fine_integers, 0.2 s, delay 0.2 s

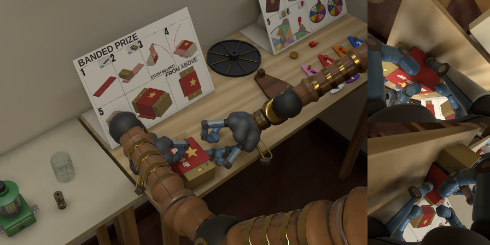R 675 -63 27, 51 64 -57, 51 31 80, 15, tips 0 0 179, 34 0 132, 0 35 132, -35 0 132. L 717 70 29, -11 -36 -93, 27 89 -37, 19, tips 0 4 181, 34 0 132, 0 -35 132, -34 0 132. Camera 136 650 1157, 44 -50 -74, -76 -65 -2
67548,-6297,2687,11135,23630,13293,1458,0,39,17862,3440,15,13224,6,3457,13214,-3450,-22,13236,71737,6957,2943,-4400,-29953,5791,1872,0,379,18079,3410,-18,13223,19,-3452,13235,-3429,-10,13187

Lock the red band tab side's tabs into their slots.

67576,-6206,2645,11140,23633,13296,1535,0,-60,17901,3387,24,13203,4,3403,13234,-3486,-50,13224,71506,5998,3320,-4404,-30026,5598,1366,0,-174,17748,3419,-21,13215,16,-3461,13315,-3437,-10,13178
